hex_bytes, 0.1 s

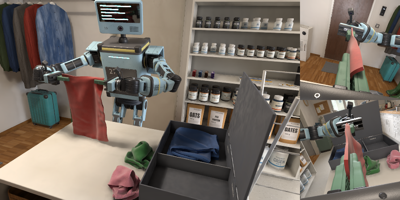R -460 293 1097, 95 1 -32, -32 3 -95, 3. L -277 284 1032, -95 -1 31, 31 -3 95, 3. Base. Camera 1467, 1 35 94, 100 -4 0

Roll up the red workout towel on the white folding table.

79E8008048067F97F9FFF7958057FF7FE7F980BFF9800800800
